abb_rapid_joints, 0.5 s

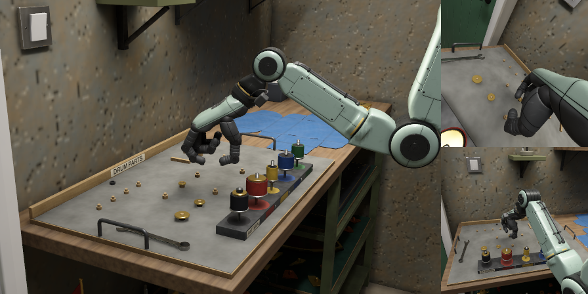R joints -23 7 115 4 -85 -6, 541 232 90, -1 0 -100, 87 49 -1, 17, tips 22 31 129, 23 80 131, 8 52 89, -13 48 79. Torso joints 711. Base. Camera -164 1154 514, 57 -76 -31, -80 -60 1
MoveAbsJ [-22.7,6.8,114.5,4.5,-85.1,-5.6], vmax, fine, tool0;
g_MoveTo 16.6;
Set_thumb [21.9,30.5,129.1];
Set_index [22.9,80.2,130.6];
Set_middle [8.2,52.2,89.4];
Set_ring [-13.4,48.0,79.2];
Set_torso [710.9];
Set_base [0.0,0.0,0.0];

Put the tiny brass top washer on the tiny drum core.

MoveAbsJ [-19.2,15.1,96.8,4.1,-74.9,-6.3], vmax, fine, tool0;
g_MoveTo 12.1;
Set_thumb [22.1,34.2,128.2];
Set_index [23.4,75.8,129.7];
Set_middle [8.2,52.2,88.0];
Set_ring [-13.4,49.2,78.8];
Set_base [0.1,0.0,0.0];
